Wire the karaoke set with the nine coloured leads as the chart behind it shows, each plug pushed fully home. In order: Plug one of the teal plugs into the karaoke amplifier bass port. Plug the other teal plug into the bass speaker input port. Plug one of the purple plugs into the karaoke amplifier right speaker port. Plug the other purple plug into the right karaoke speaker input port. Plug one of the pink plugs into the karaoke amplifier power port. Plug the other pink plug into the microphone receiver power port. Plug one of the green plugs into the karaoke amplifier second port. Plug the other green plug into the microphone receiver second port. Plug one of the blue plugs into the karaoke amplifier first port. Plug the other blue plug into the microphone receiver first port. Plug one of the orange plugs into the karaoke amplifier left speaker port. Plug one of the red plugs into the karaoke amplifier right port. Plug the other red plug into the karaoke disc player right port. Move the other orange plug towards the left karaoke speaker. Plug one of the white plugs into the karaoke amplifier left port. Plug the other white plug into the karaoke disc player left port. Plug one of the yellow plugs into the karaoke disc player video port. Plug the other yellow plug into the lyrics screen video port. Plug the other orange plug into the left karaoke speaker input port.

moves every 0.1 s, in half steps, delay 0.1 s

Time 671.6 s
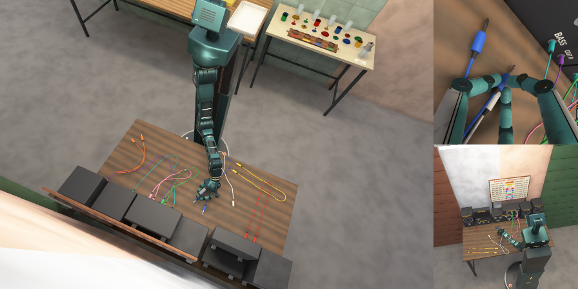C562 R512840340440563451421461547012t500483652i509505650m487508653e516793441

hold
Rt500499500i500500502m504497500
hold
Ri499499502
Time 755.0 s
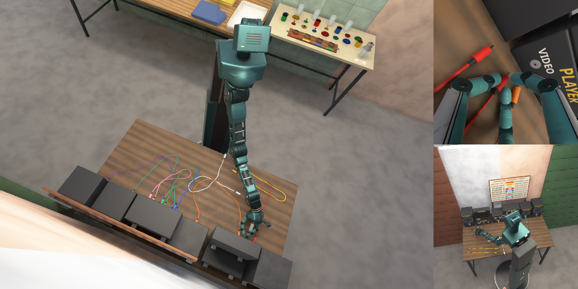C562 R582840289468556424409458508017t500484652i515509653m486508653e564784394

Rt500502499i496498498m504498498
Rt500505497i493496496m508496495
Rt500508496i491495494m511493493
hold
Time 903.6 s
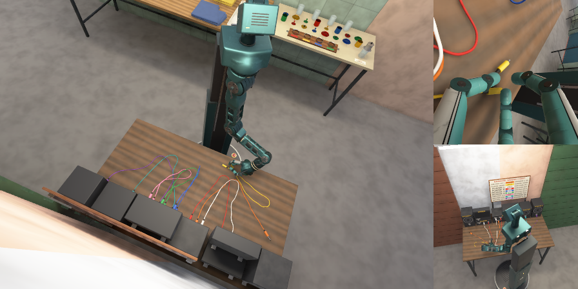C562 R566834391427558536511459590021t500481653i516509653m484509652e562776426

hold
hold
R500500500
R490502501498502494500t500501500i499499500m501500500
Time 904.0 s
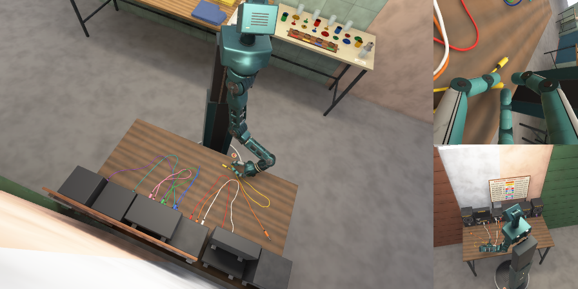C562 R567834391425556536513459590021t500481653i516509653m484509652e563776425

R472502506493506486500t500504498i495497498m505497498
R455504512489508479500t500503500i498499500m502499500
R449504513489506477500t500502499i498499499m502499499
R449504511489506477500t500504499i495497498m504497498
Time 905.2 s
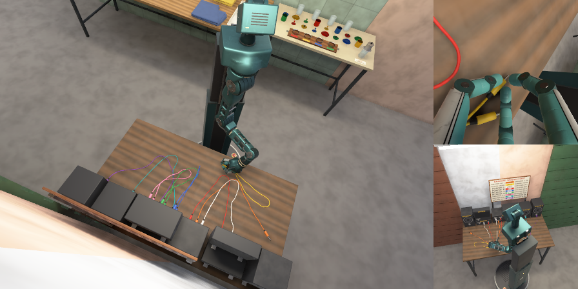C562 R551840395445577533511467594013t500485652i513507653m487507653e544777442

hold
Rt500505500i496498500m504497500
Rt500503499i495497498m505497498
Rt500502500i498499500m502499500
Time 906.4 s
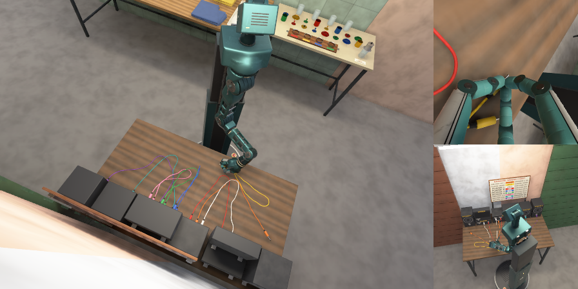C562 R547840395445577533511467594002t500490651i506504651m491505652e543777445

R472502504m503498498
R472502504
R472500502
R478500503i500500499m502499499
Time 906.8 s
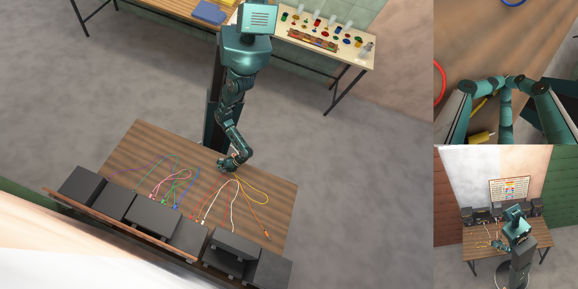C562 R542840396445577533511467594002t500490652i507504651m491505652e542776448

Rt500499500i503502500m500500499
Rt500496500i505503501m497502500
R500502500t500495501i506503502m496502501
hold
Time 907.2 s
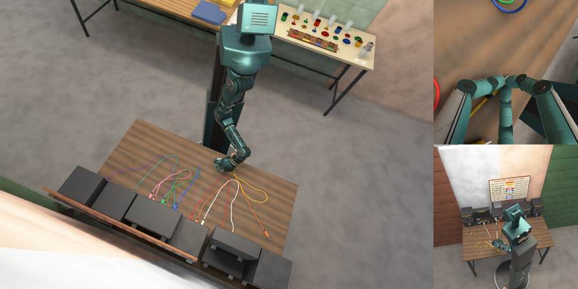C562 R539840396445577533511467594007t500488651i510506651m490506651e542776450

Rt500497501
R500494500t500495500i504502500m496502500
R500482500t500496500i504502500
R510478495502498504500
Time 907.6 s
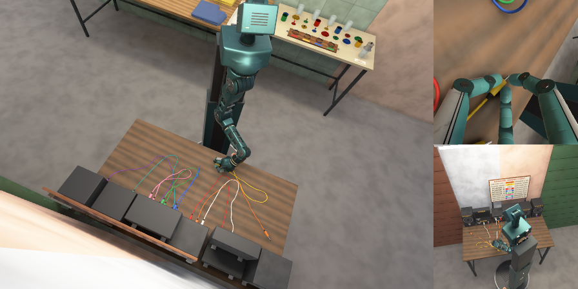C562 R539840396445577533511467594015t500483652i513508652m487508653e541776450

R531486488507498514500
R545492484511498521500
R549492483513498521500
R551492483513496521500
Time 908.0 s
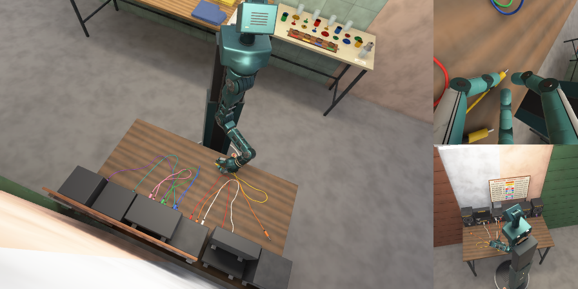C562 R545836394438570535512464593021t500481652i516509652m484509652e544777443

R549492483513496521500
R537494488509498517500
R518496495
hold
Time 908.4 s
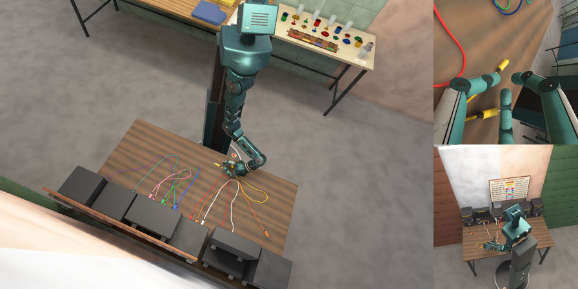C562 R554834391428557539516459590021t500481652i516509652m484509652e555777430

hold
hold
hold
R500496500502500502500
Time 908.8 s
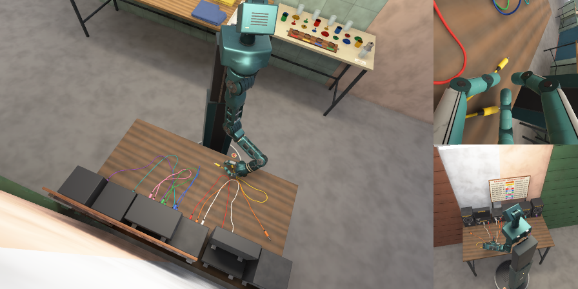C562 R555834391427556539516458590021t500481652i516509652m484509652e555777430

R500490500504500504500
R502488498502500504500
R500490498502502504500
hold
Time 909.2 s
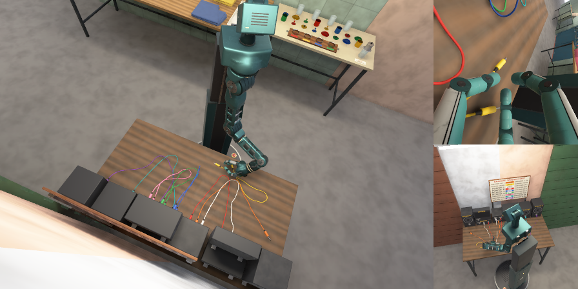C562 R555832391426554540517458589021t500481652i516509652m484509652e556777429

hold
hold
R500502500
Re502488498
Re504478496
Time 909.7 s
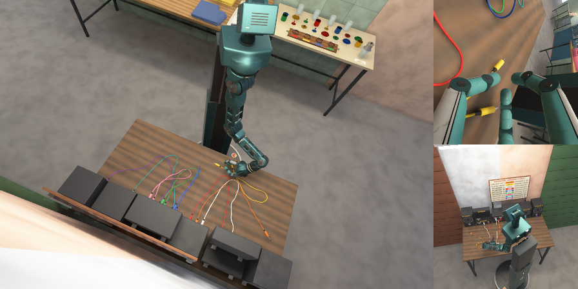C562 R555832391426553541518457588021t500481652i516509652m484509652e556777429

Re504472494
R502500500e504472496
Re504478496
hold
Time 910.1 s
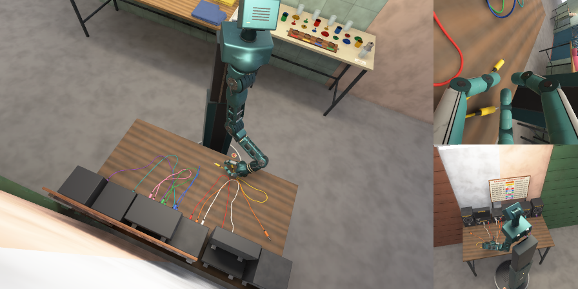C562 R555832391426553541519457588021t500481652i516509652m484509652e557771427

hold
hold
hold
R498504500498500498500
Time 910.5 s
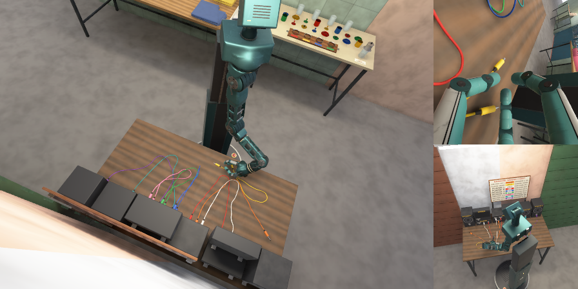C562 R555832391426553541518457588021t500481652i516509652m484509652e558770427

R498510500496500496500
R500510500
R500508502498500498500
hold
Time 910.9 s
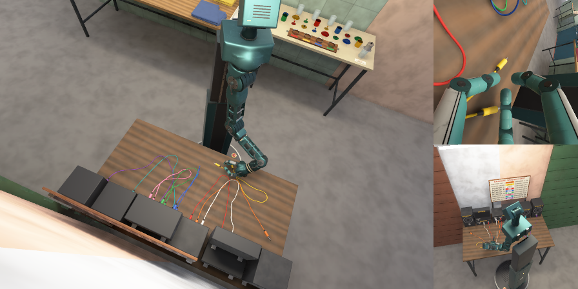C562 R555833391427555540518458589021t500481652i516509652m484509652e557770428

hold
hold
R484502503500502500500
R466504506
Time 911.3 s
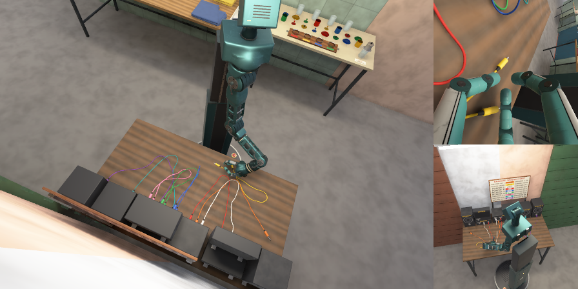C562 R554834391427556540517459589021t500481652i516509652m484509652e557771428

R458504508
R460506508
R468512508
R475520511
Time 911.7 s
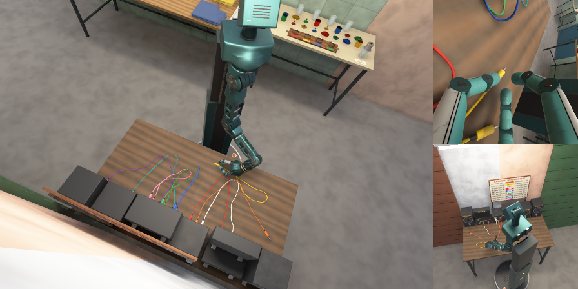C562 R546835393428556541518459589021t500481652i516509652m484509652e553771432

R486524507500500500500
R492522504
R498516500
R500510500
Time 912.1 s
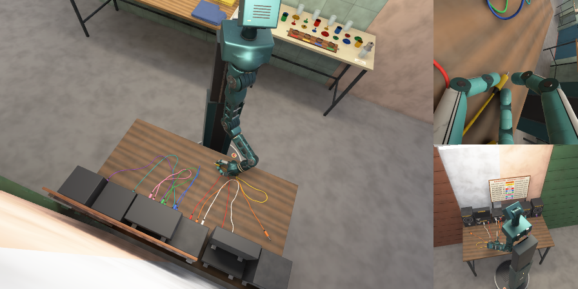C562 R543840394428556541518458589021t500481652i516509652m484509652e551771433

R500506500
hold
hold
Rt500501501i498499500m502499500
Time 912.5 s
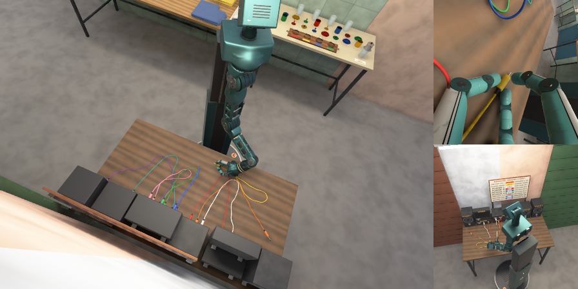C562 R543841394428556541518459589020t500482652i516509652m484509652e552771432

Rt500503501i496498500m504498500
Rt500504501
Rt500504500i496497500m504498500
Rt500501500i499499500m501499500
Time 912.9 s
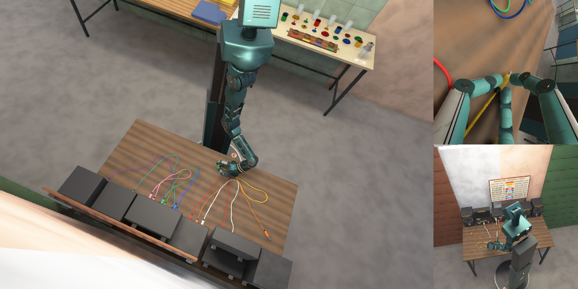C562 R543841394428556541518459589013t500486653i513508653m487507652e552771432

Rt500503498i496497497m505497497
Rt500506496i492495495m509495495
Rt500508496i491495495m510494494
Rt500505498i497498499m506496497
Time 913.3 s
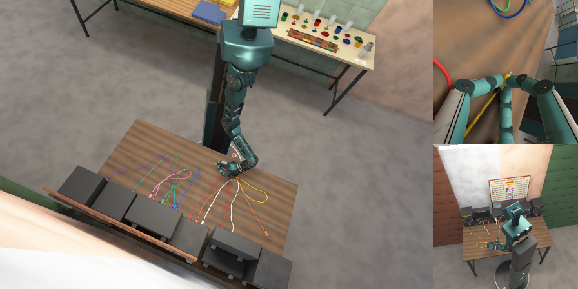C562 R543841394428556541518459589006t500487652i507504649m488507652e552771432

R500494500t500502499i503502501m503498498
R500488500i504503502
R500480500
R500474500
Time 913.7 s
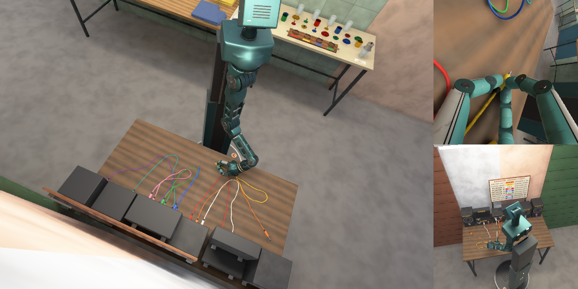C562 R543839394428556541518459589008t500486652i508504650m488507652e551771433

R500466500
R500464500
R500478502
hold
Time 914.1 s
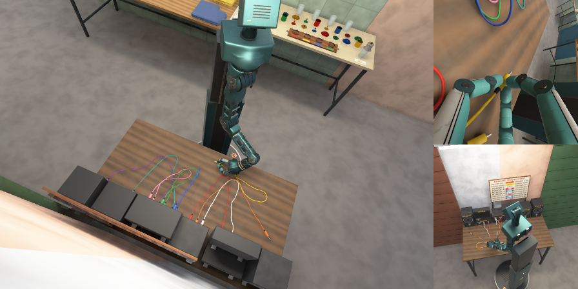C562 R543832394428556541518459589008t500486652i508505650m488507652e549771436

hold
R500500498
hold
hold
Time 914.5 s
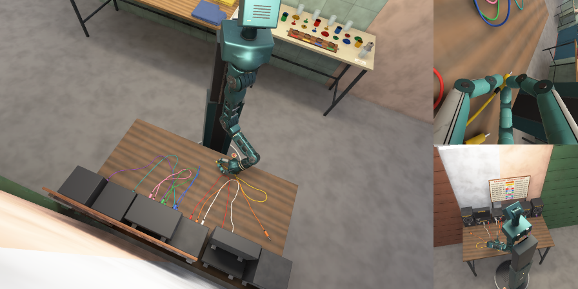C562 R543832394428556541518459589008t500486652i508505650m488507652e550771436

R512494497500504500500
R524488493500508500500
R539488490500514500500
R549492487500518500500
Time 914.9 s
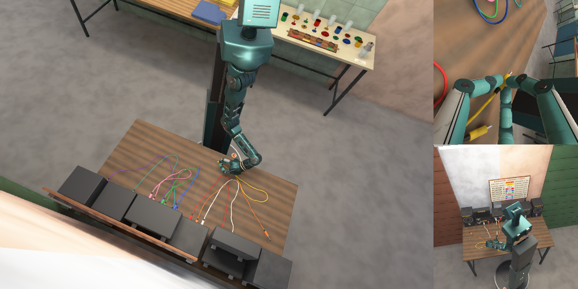C562 R546831393430556544522459588008t500486652i508505650m488507652e551771434

R553494485500520500500
R553496485500522500500
R553498487500522500500
R553498485500520500500
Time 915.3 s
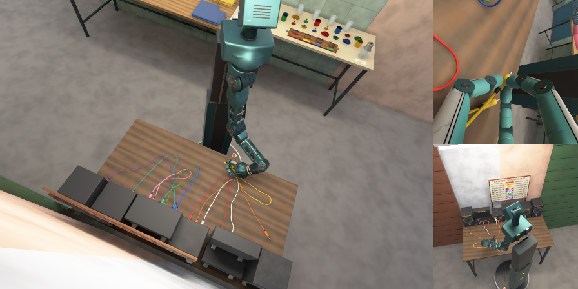C562 R558830390437556554535459584008t500486652i508505650m488507652e559770424

R555500485500520500500
R553502485500520500500
R547504488500518498500
R539504490500516498500
